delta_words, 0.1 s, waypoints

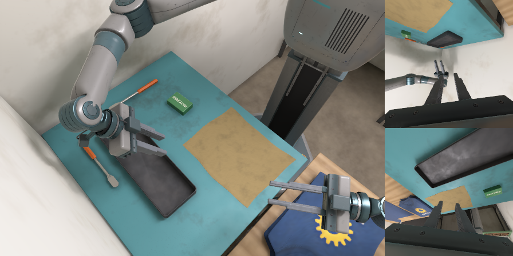R -86 698 353, 59 80 12, -15 -4 99, 40. L 209 655 198, -96 15 22, -17 27 -95, 32. Base. Camera 899, 1 86 51, 100 -1 0

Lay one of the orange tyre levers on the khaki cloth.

R left 28 down 26 away 9 tipaway 8 cw 16 close 5 L left 5 down 31 tipaway 23 ccw 17 tipright 7 close 5 B500500500
